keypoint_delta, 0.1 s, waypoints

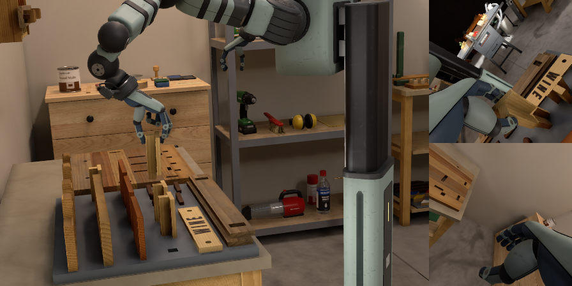R 55 266 2302, 0 100 0, -96 0 28, 50, tips 13 8 105, 18 71 106, 3 71 105, -10 72 102. L -158 317 1420, 0 100 0, -99 0 -15, 27, tips 13 -19 105, 20 -59 106, 5 -59 105, -8 -36 47. Base. Camera 540, -1 23 97, 100 5 0

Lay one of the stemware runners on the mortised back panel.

R501499499498501499498500500t500500500i500500500m500499500 L507511574514501505484501499t501491498i499505499m500504499r500501501 B499500500
